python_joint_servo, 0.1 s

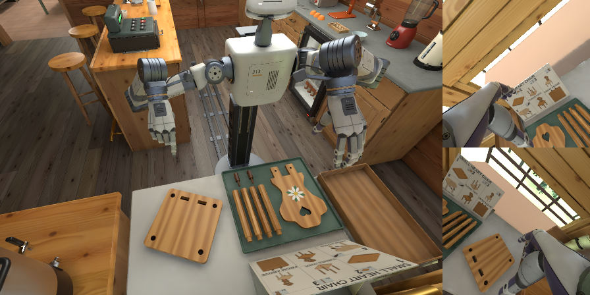R joints 20 76 23 119 81 -101 24, 417 -434 409, 0 0 -100, 100 0 0, 72, tips 15 -12 123, 15 105 124, 6 44 76, -10 40 67, -22 38 62. L joints 108 6 -70 68 65 -98 57, 624 -30 501, 0 0 -100, -100 0 0, 96, tips 15 12 123, 21 -106 124, 4 -106 125, -13 -107 122, -28 -104 102. Torso joints 719. Base. Camera 913 -380 916, -64 14 -76, 22 97 -1
right.servo_j([0.351, 1.333, 0.404, 2.080, 1.418, -1.768, 0.413])
right.gripper.move(0.072)
right.move_thumb(0.015, -0.012, 0.123)
right.move_index(0.015, 0.105, 0.124)
right.move_middle(0.006, 0.044, 0.076)
right.move_ring(-0.010, 0.040, 0.067)
right.move_little(-0.022, 0.038, 0.062)
left.servo_j([1.884, 0.101, -1.223, 1.181, 1.143, -1.718, 0.991])
left.gripper.move(0.096)
left.move_thumb(0.015, 0.012, 0.123)
left.move_index(0.021, -0.106, 0.124)
left.move_middle(0.004, -0.106, 0.125)
left.move_ring(-0.013, -0.107, 0.122)
left.move_little(-0.028, -0.104, 0.102)
torso.move(0.719)
base.move(0.000, 0.000, 0.000)

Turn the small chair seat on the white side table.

right.servo_j([0.348, 1.328, 0.408, 2.081, 1.417, -1.770, 0.407])
right.gripper.move(0.070)
right.move_thumb(0.015, -0.009, 0.124)
right.move_index(0.015, 0.101, 0.125)
right.move_middle(0.006, 0.043, 0.074)
right.move_ring(-0.010, 0.040, 0.066)
right.move_little(-0.021, 0.039, 0.061)
